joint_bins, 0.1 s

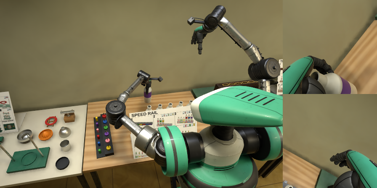R joints 137 17 -78 63 -94 106 -130, 497 -57 606, 0 0 -100, 100 -9 0, 96, tips 15 -12 123, 21 106 124, 4 106 125, -13 107 122, -28 104 102. L joints 100 45 -93 83 79 -56 24, 632 176 224, 0 1 -100, -95 32 0, 48, tips 15 -14 124, 24 -77 125, 6 -78 125, -10 -43 56, -22 -41 51. Torso joints 280. Base. Camera -334 378 1049, 74 -12 -66, -16 -99 0

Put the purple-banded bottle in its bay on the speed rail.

128 128 128 127 128 128 128 255 128 128 128 128 128 128 128 128 128 128 128 128 128 128 128 131 116 130 121 131 123 128 88 128 128 128 128 128 128 128 128 128 128 128 128 128 128 128 128 128 128 128
